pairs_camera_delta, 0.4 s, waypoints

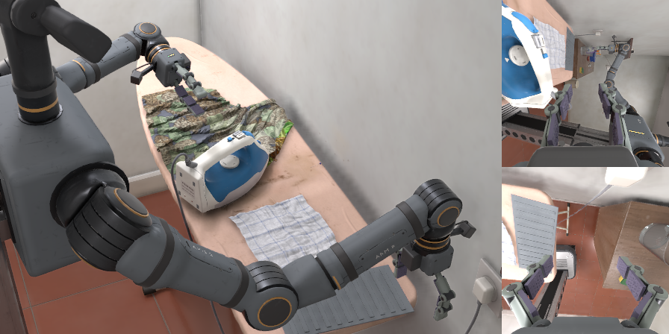R 310 237 1536, 0 77 64, 49 55 -67, 106. L -122 -151 1910, 57 69 -45, 15 -63 -76, 48. Camera 1342, 0 -77 -64

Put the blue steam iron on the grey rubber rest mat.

R: position x=+0 y=+0 z=+0 rotation rx=+0.1 ry=+0.0 rz=+0.0 | L: position x=+7 y=+4 z=-2 rotation rx=-4.2 ry=+1.1 rz=-2.4
